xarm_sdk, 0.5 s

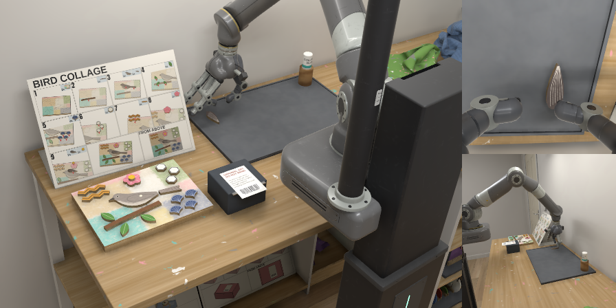R 668 -36 59, 2 10 -100, 6 99 10, 33, tips 0 -30 158, 30 120 161, 0 27 160, -30 123 158. Base. Camera -720 960 1136, 64 -48 -60, -58 -81 3
arm.set_servo_cartesian([668.4, -35.8, 58.9, 174.5, 0.6, 176.3])
arm.set_gripper_position(187)
arm.move_thumb(0.0, -29.9, 157.5)
arm.move_index(30.3, 120.1, 161.2)
arm.move_middle(0.0, 26.8, 159.9)
arm.move_ring(-30.3, 123.3, 158.3)
base.move(0.0, 0.0, 0.0)

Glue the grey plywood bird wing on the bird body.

arm.set_servo_cartesian([681.2, -7.0, 49.7, 174.8, 0.1, 174.8])
arm.set_gripper_position(189)
arm.move_thumb(0.0, -30.0, 158.1)
arm.move_index(30.3, 124.9, 156.6)
arm.move_middle(0.0, 26.9, 159.8)
arm.move_ring(-30.3, 124.5, 157.4)
base.move(0.2, 0.0, 0.0)
